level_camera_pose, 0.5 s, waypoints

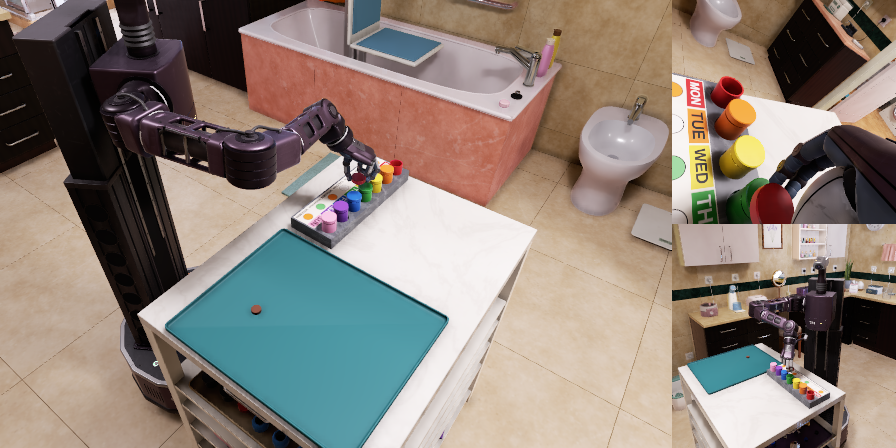R 69 718 967, 0 100 0, 99 0 10, 30, tips 13 15 104, 20 58 105, 5 57 105, -8 35 48, -18 34 43. Base. Camera 823, 1 67 74, 100 -1 0
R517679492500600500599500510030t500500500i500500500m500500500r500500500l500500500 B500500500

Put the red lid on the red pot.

R539680516500600500600500499015t501514497i499494499m500494498
